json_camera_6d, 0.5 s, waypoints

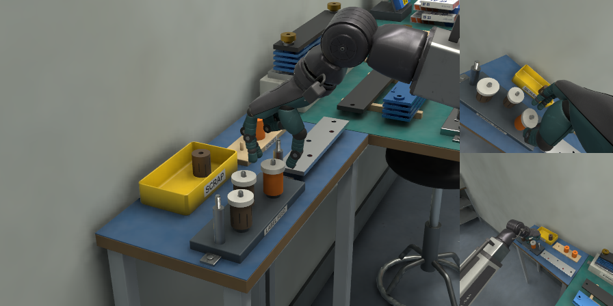R 66 5 1063, 4 89 45, -87 -19 45, 45, tips 15 17 122, 25 77 123, 6 77 123, -8 29 68, -18 30 60. Base. Camera 575, -4 -89 -45
{"arm": {"position": [0.066, 0.005, 1.063], "rotation": [-0.484, 0.414, -0.771, -0.874, -0.191, 0.446], "gripper": 0.045, "thumb": [0.015, 0.017, 0.122], "index": [0.025, 0.077, 0.123], "middle": [0.006, 0.077, 0.123], "ring": [-0.008, 0.029, 0.068], "little": [-0.018, 0.030, 0.060]}, "base": [0.000, 0.000, 0.000]}

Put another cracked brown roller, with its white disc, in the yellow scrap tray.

{"arm": {"position": [0.037, -0.003, 1.034], "rotation": [-0.484, 0.413, -0.771, -0.874, -0.191, 0.446], "gripper": 0.049, "thumb": [0.015, 0.015, 0.122], "index": [0.024, 0.079, 0.123], "middle": [0.006, 0.079, 0.123], "ring": [-0.008, 0.032, 0.078], "little": [-0.018, 0.032, 0.068]}, "base": [0.000, 0.000, 0.000]}
